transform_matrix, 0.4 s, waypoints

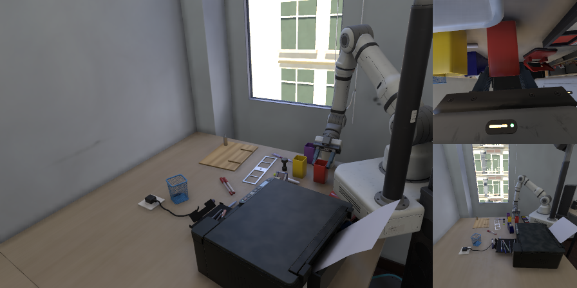R 351 155 90, -57 57 -59, -71 -71 0, 50. Base. Camera -758 722 785, 90 -11 -43, -16 -98 -9
matrix: 0.421 -0.706 -0.569 0.351 -0.416 -0.708 0.570 0.155 -0.806 -0.003 -0.592 0.090; gripper: 0.050
base: 0.000 0.000 0.000

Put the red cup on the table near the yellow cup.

matrix: 0.420 -0.706 -0.570 0.351 -0.416 -0.708 0.571 0.155 -0.806 -0.003 -0.591 0.083; gripper: 0.046
